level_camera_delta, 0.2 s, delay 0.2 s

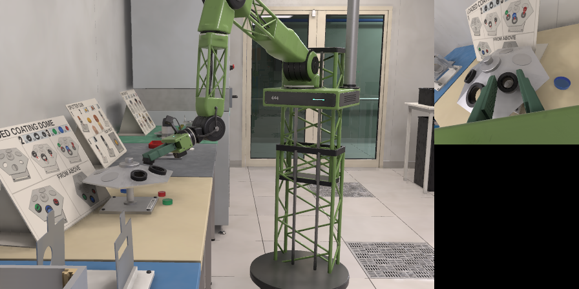R -220 281 1430, -79 33 -52, -50 15 86, 38. Base. Camera 417, 0 16 99, 100 0 0

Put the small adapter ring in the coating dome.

R498507498500500500491 B500500500
